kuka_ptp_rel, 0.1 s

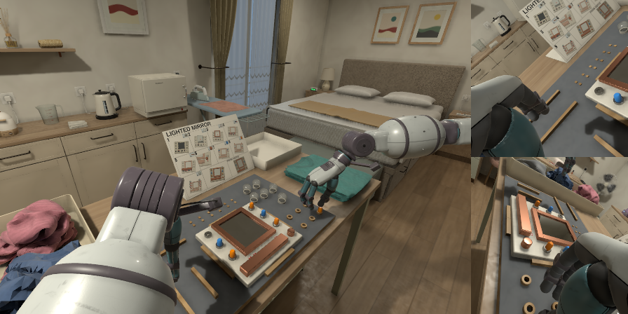R joints 88 77 -79 124 90 -42 -20, 562 -249 86, 4 6 -100, 49 87 7, 24, tips 21 36 153, 33 80 154, 9 81 154. L joints 61 61 -32 123 58 -76 27, 648 277 172, 0 0 -100, -94 34 0, 119, tips 21 12 152, 30 -128 154, 6 -128 154. Torso joints 477. Base. Camera 259 440 599, 65 -62 -44, -68 -73 2

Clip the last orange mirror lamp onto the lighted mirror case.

R: PTP_REL {A1 -0.64, A2 0.79, A3 0.12, A4 -0.54, A5 1.33, A6 0.32, A7 -2.09}
R: GRIP(24.5)
L: PTP_REL {A1 0.02, A2 -0.02, A3 -0.01, A4 -0.07, A5 0.01, A6 0.01, A7 -0.05}
L: GRIP(118.8)
